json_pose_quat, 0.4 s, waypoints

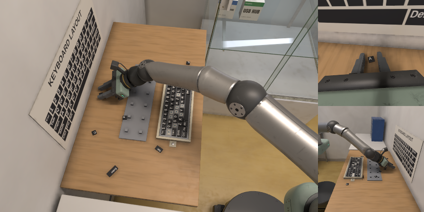R 808 -364 868, 83 17 -54, 20 -98 0, 30. Base. Camera 514 108 1652, 7 -49 -87, -99 -13 -1
{"arm": {"position": [0.808, -0.364, 0.868], "rotation": [0.047, -0.872, -0.088, -0.480], "gripper": 0.030}, "base": [0.000, 0.000, 0.000]}

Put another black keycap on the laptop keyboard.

{"arm": {"position": [0.808, -0.363, 0.866], "rotation": [0.050, -0.870, -0.087, -0.482], "gripper": 0.000}}
